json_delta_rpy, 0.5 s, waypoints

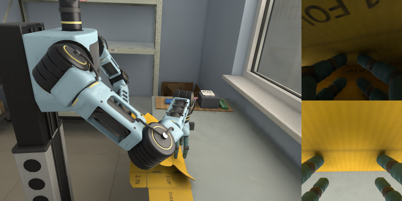R 429 -39 829, 0 0 -100, 11 99 0, 69, tips 17 -44 131, 19 40 130, -19 41 131, -19 -42 131. L 350 -6 810, 69 -40 -60, 50 86 0, 12, tips 19 15 131, 19 -14 131, -19 -15 131, -19 15 131. Base. Camera 208 -713 1331, 13 91 -38, 99 -13 3

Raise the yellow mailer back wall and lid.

{"right": {"position": {"x": -9.9, "y": 0.5, "z": 19.7}, "rotation": {"roll": -0.4, "pitch": 0.2, "yaw": 0.0}, "grip": 0.65, "thumb": {"thumb_x": 1.0, "thumb_y": -0.7, "thumb_z": 0.1}, "index": {"index_x": 0.0, "index_y": 4.2, "index_z": 1.1}, "middle": {"middle_x": 0.0, "middle_y": 4.0, "middle_z": 0.0}, "ring": {"ring_x": 0.0, "ring_y": -4.0, "ring_z": 0.0}}, "left": {"position": {"x": 1.4, "y": 2.1, "z": -13.1}, "rotation": {"roll": 0.5, "pitch": 0.7, "yaw": 0.4}, "grip": 0.35, "thumb": {"thumb_x": 3.0, "thumb_y": 7.1, "thumb_z": 2.8}, "index": {"index_x": 0.0, "index_y": -20.2, "index_z": 3.0}, "middle": {"middle_x": 0.0, "middle_y": 0.6, "middle_z": -0.9}, "ring": {"ring_x": 0.0, "ring_y": -0.8, "ring_z": -0.9}}, "base": {"forward": 0.4, "left": -0.2, "turn_left": 0.0}}
